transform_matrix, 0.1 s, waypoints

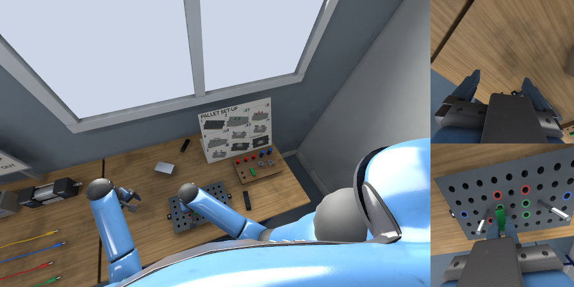R 327 15 63, 0 0 -100, 5 -100 0, 15. L 396 290 124, 0 0 -100, 64 -77 0, 94. Base. Camera 100 -20 901, 55 -16 -82, -27 -96 0
right matrix: 0.999 0.051 -0.004 0.327 0.051 -0.999 -0.003 0.015 -0.004 0.002 -1.000 0.063; gripper: 0.015
left matrix: 0.769 0.639 0.001 0.396 0.639 -0.769 -0.002 0.290 0.000 0.003 -1.000 0.124; gripper: 0.094
base: 0.000 0.000 0.000

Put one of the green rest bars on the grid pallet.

right matrix: 0.999 0.051 -0.002 0.327 0.051 -0.999 0.001 0.016 -0.002 -0.001 -1.000 0.048; gripper: 0.000
left matrix: 0.779 0.627 0.001 0.397 0.627 -0.779 0.003 0.290 0.003 -0.002 -1.000 0.124
